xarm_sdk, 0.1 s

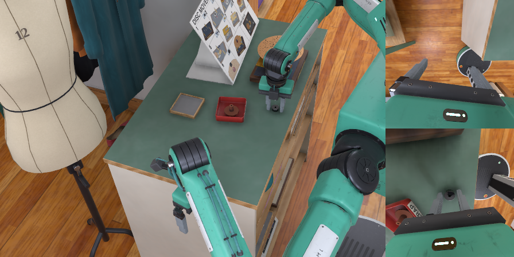R 445 -109 17, -1 -1 -100, -96 -27 1, 36. L 348 488 224, 0 0 -100, 0 -100 0, 110. Base. Camera -75 965 1209, 44 -52 -73, -82 -57 -9
right.set_servo_cartesian([445.1, -109.1, 16.7, 179.4, -0.2, -74.1])
right.set_gripper_position(278)
left.set_servo_cartesian([348.0, 488.3, 224.0, 179.9, 0.1, 0.0])
left.set_gripper_position(850)
base.move(0.0, 0.0, 0.0)

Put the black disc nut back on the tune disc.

right.set_servo_cartesian([444.9, -109.1, 16.9, 179.4, -0.2, -74.1])
right.set_gripper_position(0)
left.set_servo_cartesian([347.9, 488.4, 223.9, 179.9, 0.1, 0.0])
base.move(0.0, 0.1, 0.0)
